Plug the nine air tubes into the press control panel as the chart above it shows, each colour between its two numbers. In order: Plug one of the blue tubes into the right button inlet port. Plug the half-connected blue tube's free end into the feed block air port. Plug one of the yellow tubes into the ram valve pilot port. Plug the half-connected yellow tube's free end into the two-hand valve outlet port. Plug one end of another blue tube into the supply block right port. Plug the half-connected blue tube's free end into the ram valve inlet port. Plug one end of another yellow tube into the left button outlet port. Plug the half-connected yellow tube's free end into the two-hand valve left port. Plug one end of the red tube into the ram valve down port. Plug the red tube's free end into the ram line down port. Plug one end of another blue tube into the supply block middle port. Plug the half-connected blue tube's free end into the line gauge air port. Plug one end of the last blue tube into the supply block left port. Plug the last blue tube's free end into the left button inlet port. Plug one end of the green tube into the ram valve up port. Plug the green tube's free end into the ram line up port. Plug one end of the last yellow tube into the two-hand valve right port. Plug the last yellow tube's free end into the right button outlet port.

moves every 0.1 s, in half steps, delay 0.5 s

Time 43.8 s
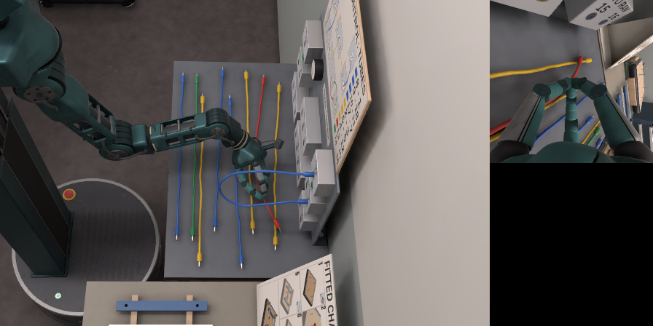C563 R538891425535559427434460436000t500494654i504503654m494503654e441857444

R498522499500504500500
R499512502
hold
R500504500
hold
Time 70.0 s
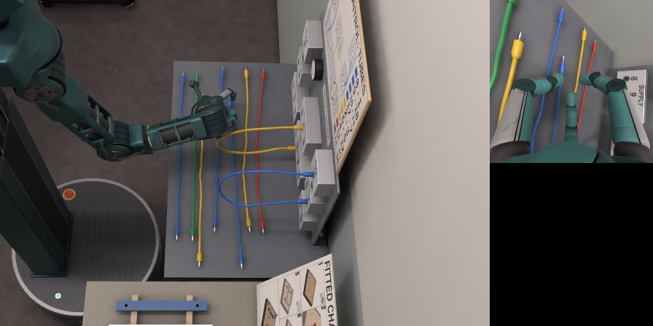C563 R512890494544564563589462476029t500477652i520512652m480511652e439858443

R509526524
R510524518500498500500
R509518508
R513510501
R517504499
R518500492
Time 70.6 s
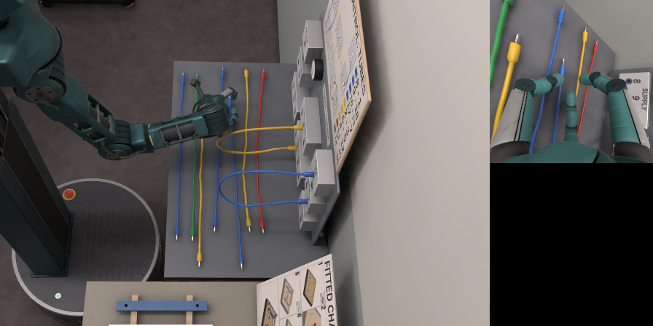C563 R514893497544564563589462476029t500477652i520512652m480511652e440858444

R515502486
R511502486
R506502490
R504502493
hold
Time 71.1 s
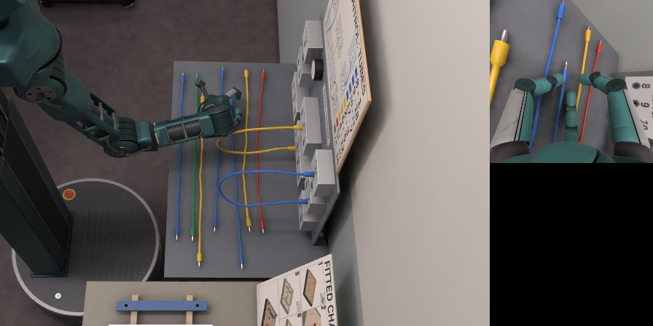C563 R517897499544564563589462477029t500477652i520512652m480511652e443856445

hold
hold
R498502499t500504500i496498500m504498500
R497504498
R497504498t500504500m504498500
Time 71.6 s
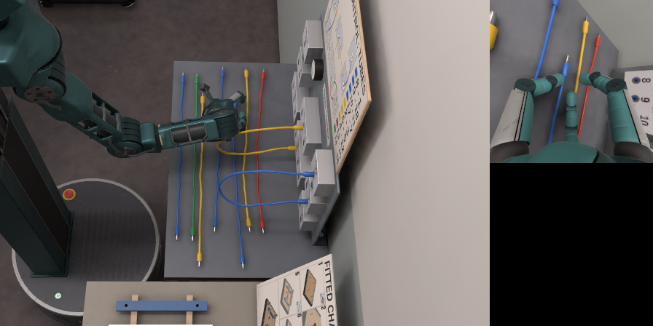C563 R520897496544564563589462477029t500477652i520512652m480511652e445856444

R497502498t500504500i496498500m504498500
R497502498i496498500m504498500
R497504498t500503501i496498500m504498500
R497504498t500503501i496498500m504498500
R497504498t500504501i496498500m504498500
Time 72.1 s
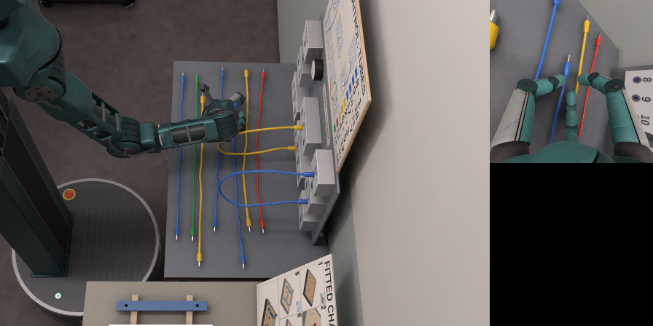C563 R519898496544564563589462477022t500482652i517510652m483510652e445856444

R497504498t500504500i496498500m505497500
Rt500505500i496498500m505497500
R499500497t500506500i496498500m506497499
R500496500499502502500t500506499i496498500m502499499
R500486500498508499500t500503499i496497500
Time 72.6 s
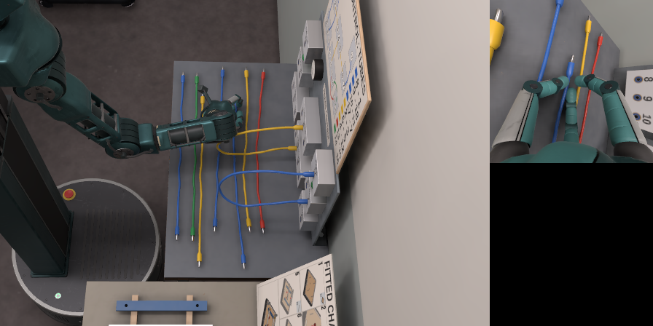C563 R518898496544564563589462477010t500487652i512507652m488507653e444856444

R498474499498514496500i495497500
R495468497498526496500i495497499
R499466495498536496500t500504498m504498498
R505468491499542495500t500516491i484491488m519489488
R513470489499544495500t500528482i471483473m533481473
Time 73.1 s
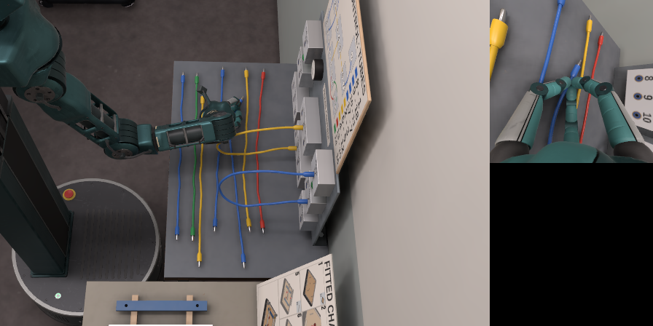C563 R518898495544564563589462476003t500491654i508504653m490506654e443857444

R529474487500546496500t500535474i463479460m540477460
R545478483504548498500i465480462m538478462
R560478482505548499500i465480463
R570478481507546500500
R568482484507542500500
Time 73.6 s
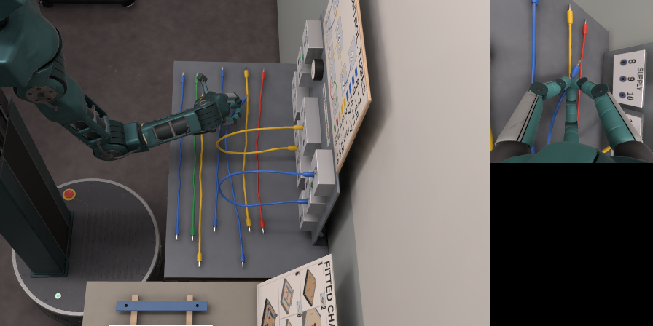C563 R519889493563564544576458451000t500492653i503502652m491505653e433860444

R557486487504536500500
R540488491503526499500
R524492495501516498500
R510496499
hold
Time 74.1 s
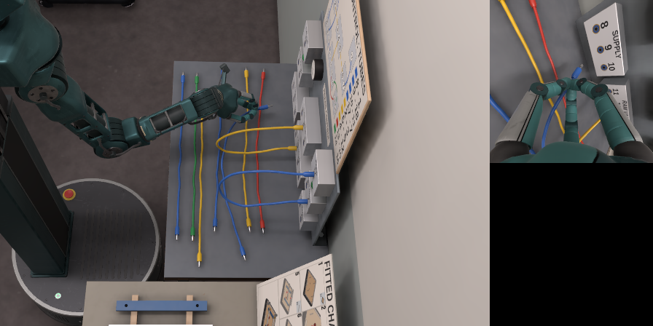C563 R532883488576562518551459424000t500492653i503501651m492504653e436859446

R500500500500500500500
hold
R500500500
R504498498
R509496496
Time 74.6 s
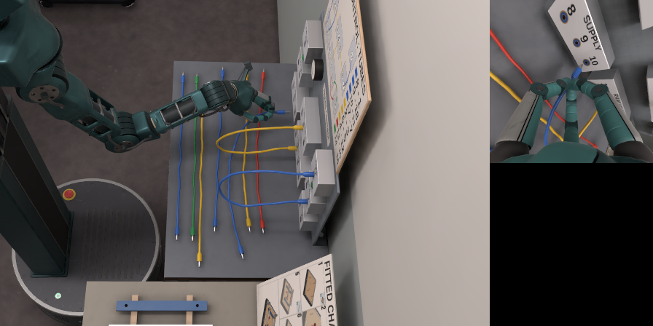C563 R542881485579562503533461414000t500492653i503501651m492504653e442857449

R514498497
R517500499498504499500
R520502502499508495500
R519504507500510488500
R520504505500508484500
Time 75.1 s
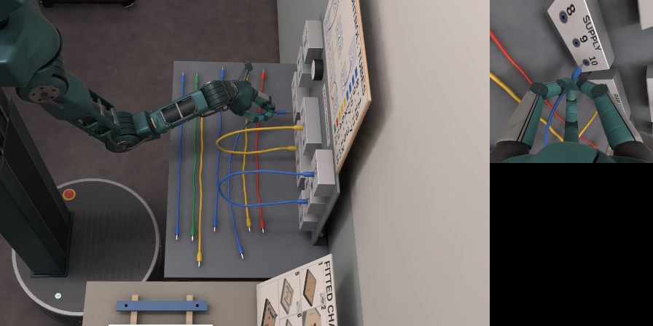C563 R542881485579562503533461414000t500492653i503501651m492504653e442856449

R527502505500504481500
R532502501500500481500
R538498499500500484500
R538498499502500489500
R537496501
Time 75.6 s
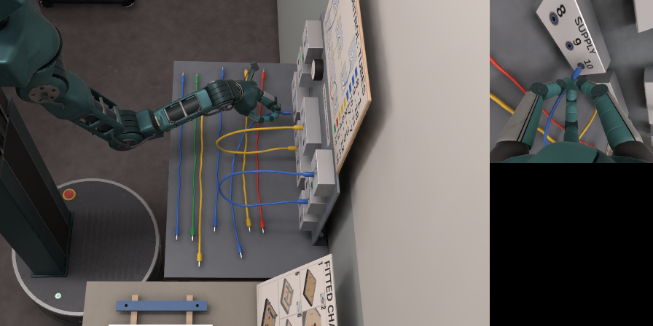C563 R547881485581558498528459413000t500492653i503501651m492504653e444856450

R537494496
R533492496
R515494498
R498496496
R493498496
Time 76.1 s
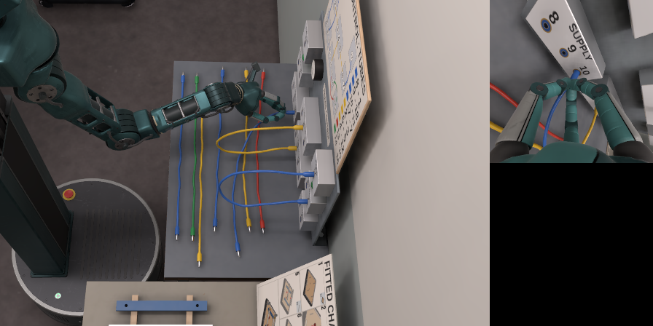C563 R550882486587549497522456413000t500492653i503501651m492504652e443856450

R491500499
R491500499
hold
hold
hold
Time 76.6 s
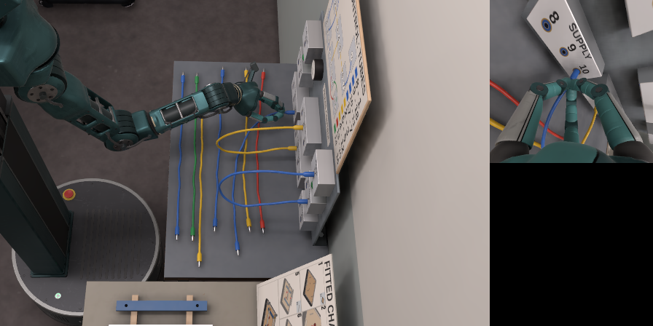C563 R549881486588548498521456413000t500492653i503501651m492504652e441857449

R498500499t500530478i468482468m534480467
R500500500t500515489i484491485m520489484
R500498500t500497498i505503499m500500497
R500498500t500490500i513507502m492505500
R498496499t500489501m491505501
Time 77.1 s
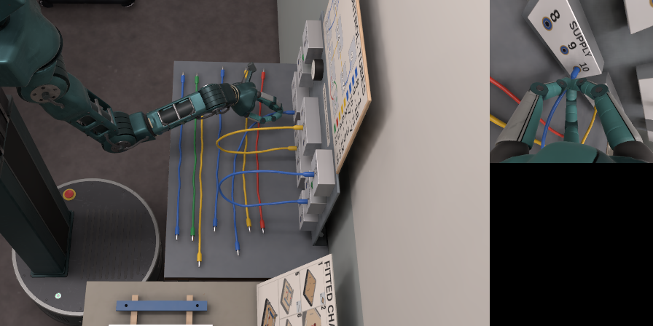C563 R548881486588547497520456412000t500492653i503501651m492504652e440858449

R491492499t500491501i509505502m492505501
R488476497500504500500t500498500m497502500
R482458494500510500500
R475434487502518501500t500502500m501499500
R467414478501524503500
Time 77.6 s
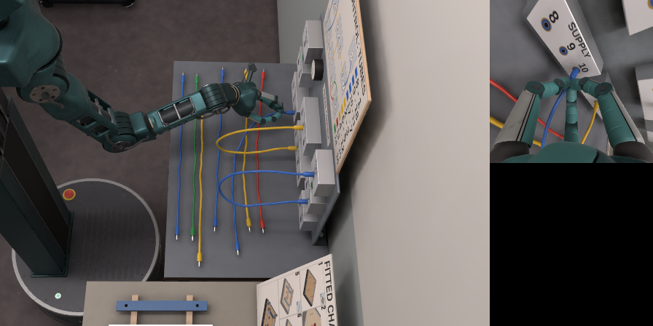C563 R548881486588547497520456412010t500485652i510506651m488507651e440857449

R462400466502532504500
R459394455505540503500
R455400443507546504500
R450414431507546504500
R447436417509546505500
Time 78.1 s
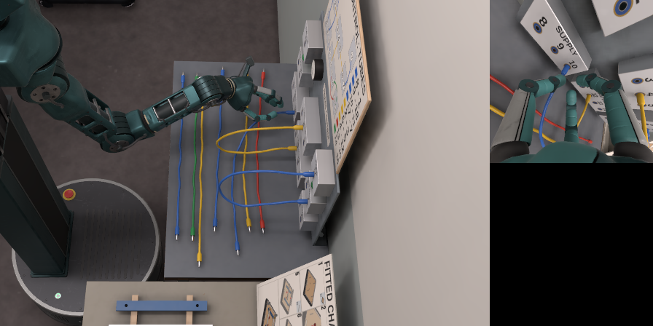C563 R544872484588547491514457411021t500481652i516509652m483510652e438858449

R443462404510546506500
R448494395510544506500
R455522392510542506500
R467550394508538507500
R480568397505532508500
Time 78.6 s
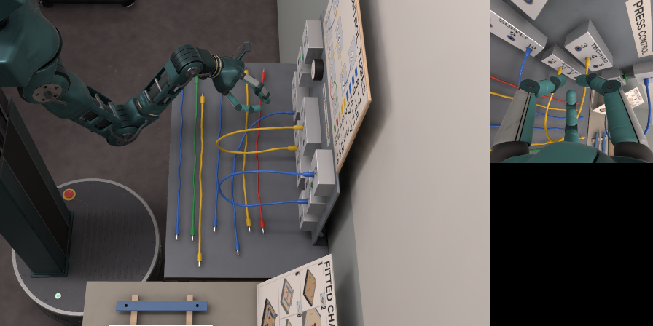C563 R532846470578551464484461409020t500482653i516509652m484509652e442856454

R493580403502528508500
R501588408501526510500
R511594416499524509500
R516598421499522506500
R519590432499520506500
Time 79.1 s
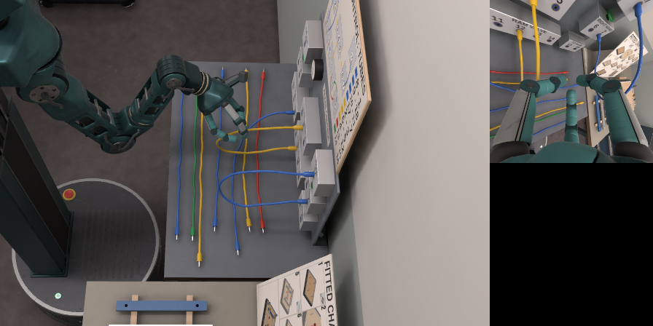C563 R518849439555560442450468420020t500482653i516509652m484509652e435859445

R519578444499516506500
R515556463498510503500
R511536478499506502500
R505516491
hold
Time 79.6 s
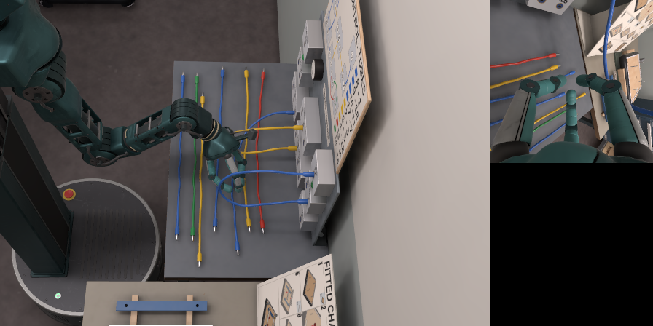C563 R519874415535564432435464433020t500482653i516509652m484509652e429861439

R502500501500500500500
R502500501
hold
R500500500
R498504492498504499500
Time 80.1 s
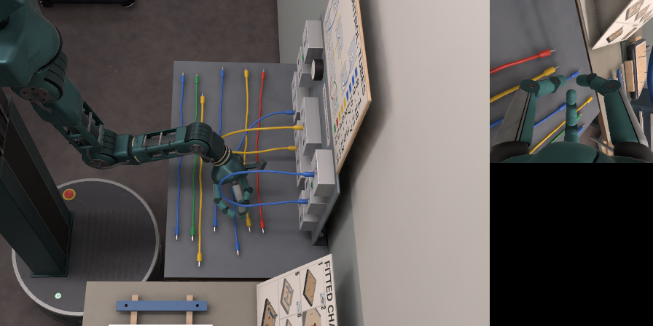C563 R522885408528565429431462438020t500482653i516509652m484509652e431861438

R496508484496510500500
R496516475494516499500
R498520468492520498500
R497522470494518499500
R497520477497512498500
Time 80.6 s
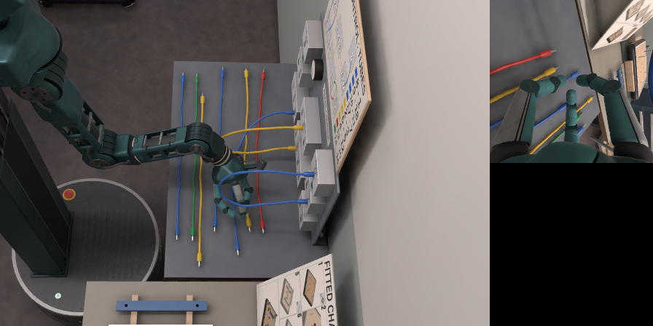C563 R522885407528564429431462439020t500482653i516509652m484509652e431861438

R497512489498506499500
hold
hold
hold
R500510493
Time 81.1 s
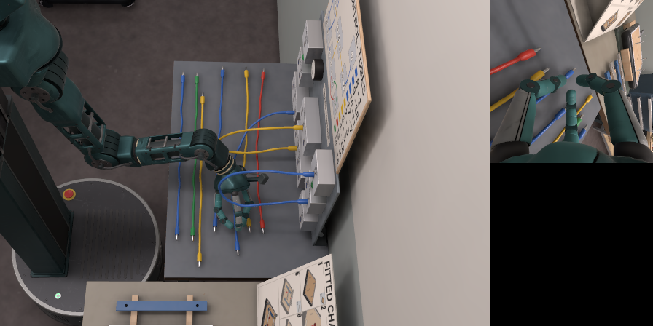C563 R521890400517560422422460453020t500482653i516509652m484509652e432860438

R498518485498498499500
R498526480
R499528483498498499500
R500524488
R500518496
hold
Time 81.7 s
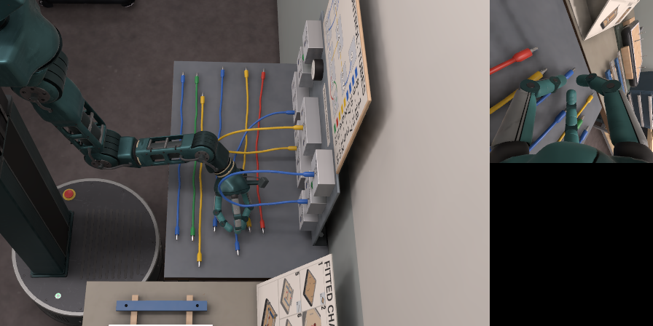C563 R520891399516560421421460453020t500482653i516509652m484509652e432860438

hold
hold
R500504500t500504500i496498500m504498500
R502504501
R503504502t500504500i496498500
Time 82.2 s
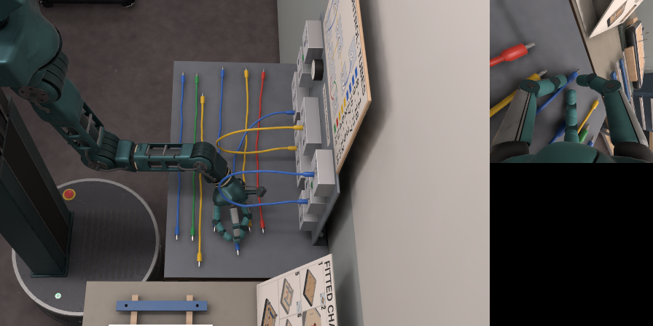C563 R520898395517558421422460453019t500483652i516509652m484509652e431861437

R503504502t500504500i496497500m503498500
R502504504t500504500i496498500m503498500
R502504504t500504501i496497500m503498501
Rt500505500i495497500m504498500
Rt500500499i495497500m505497500
R500500500t500499499i495497500m506497499
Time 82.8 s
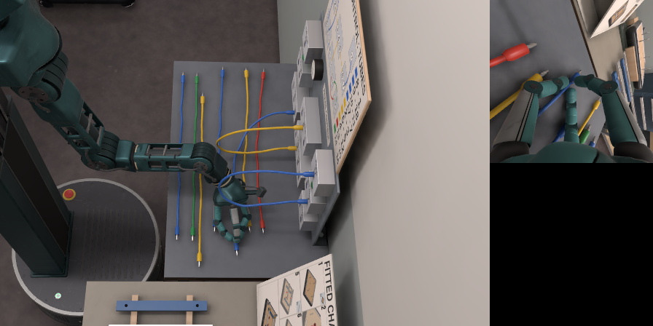C563 R520898395517559421422460453011t500487652i513507652m488507652e431861437

R498494499i495497499m502499499
R485478498497500501500t500502499i497498498m504498498
R470460499491500499500t500513494i486492490m516491490
R447444503485502498500t500521488i477487480m526485480
R427430505478504498500t500527482i471483472m533481471
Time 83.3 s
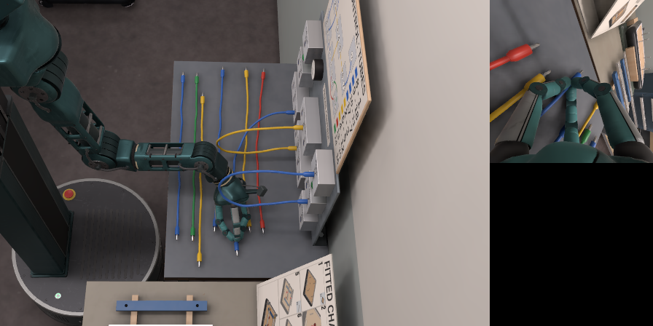C563 R521898396517558421422459453002t500490653i507504653m490506653e431861437

R415424514475504499500t500527482i470483471m534481469
R411422524472502500500t500529479i468481467m536479465
R415424538469500500500t500531477i466480463m538478461
R421424551468498502500
R432426567469496505500
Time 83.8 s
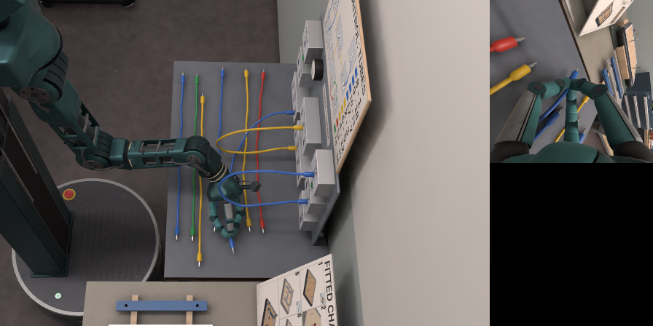C563 R512888396517552416421456457000t500491652i502501651m492504653e421863438

R444430578471492506500
R458436591472488509500
R472442602475484511500
R487452611478482513500
R502460615481478517500
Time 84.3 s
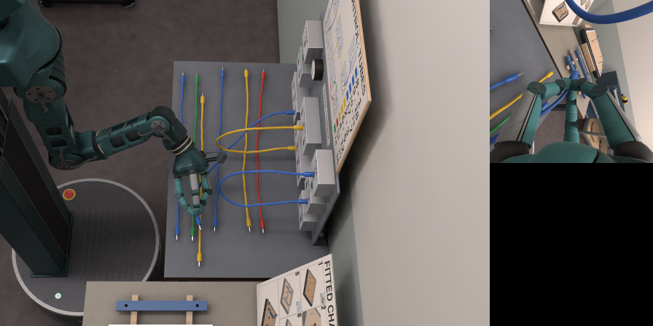C563 R490867406519529406422446468000t500491652i502501651m493504653e405863436

R517470617484474519500
R532482614490470520500
R548496607496464523500
R562508595502460524500
R572522578508458526500
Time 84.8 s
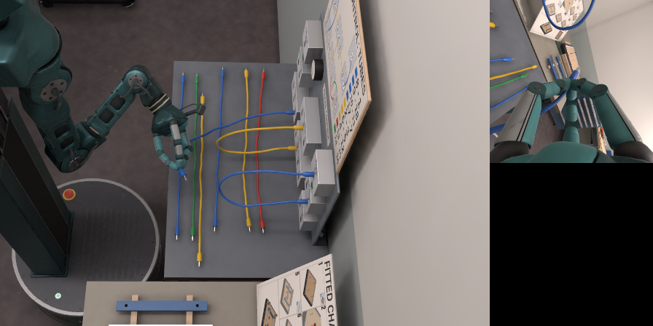C563 R482851432532510406432433470000t500491652i502501651m493504653e412863440

R580534561513458524500
R586542544519458523500
R590550528522458522500
R591556515524458522500i466480464
R590560505525458520500
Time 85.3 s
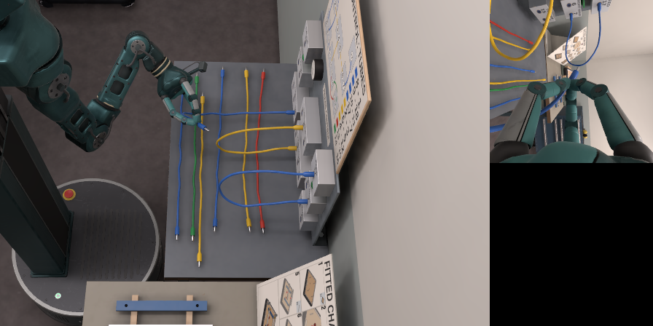C563 R492849459555513418456421458000t500491652i502501651m493504653e420862452

R589562495525460520500
R589562488526462518500
R582556484526466515500
R570550484522472513500
R552536487518480508500
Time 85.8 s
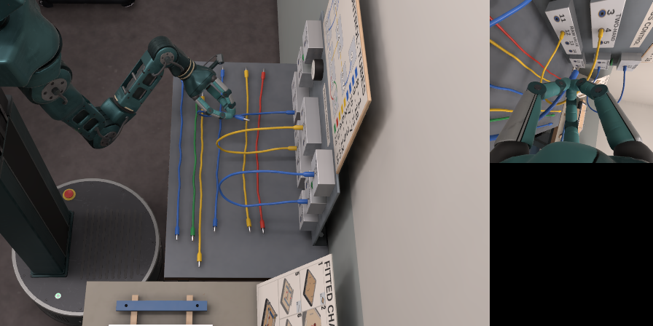C563 R518863471577541451497425433000t500491652i502501651m493504653e429860452

R534522490511486504500
R515510495505492503500
hold
hold
hold
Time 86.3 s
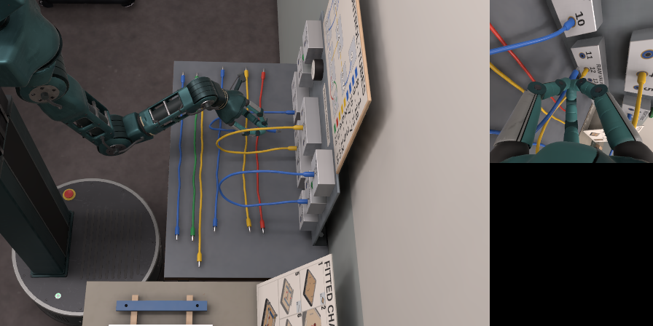C563 R538878469580558483527441424000t500491652i502501651m493504653e438858447

hold
hold
hold
hold
hold
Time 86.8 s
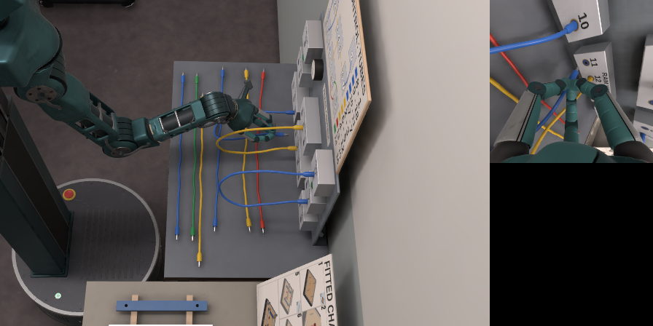C563 R542881468579561492533446422000t500491652i502501651m493504653e442857445

hold
hold
R505496499
R511492497
R517490499
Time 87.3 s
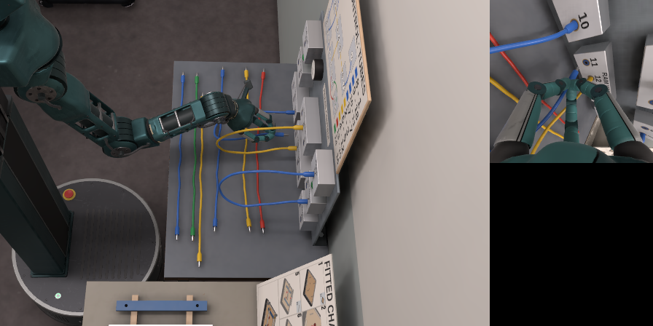C563 R542881468579561492533446422000t500491652i502501651m493504653e442857445

R522490499
R520494498499502497500
R516504500500502493500
R511510504501502482500
R507514504501504475500
